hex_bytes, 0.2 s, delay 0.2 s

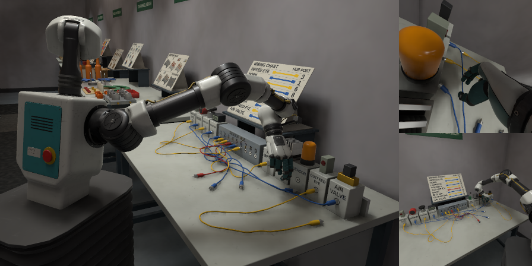R 305 444 989, 6 100 1, 15 0 -99, 27, tips 15 26 124, 24 68 125, 6 67 125, -10 40 66, -21 39 59. Base. Camera 522, 1 29 96, 100 -3 0

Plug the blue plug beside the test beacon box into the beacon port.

8497E793880080F80CB94800800800800800800800800800800800800800800800800800800
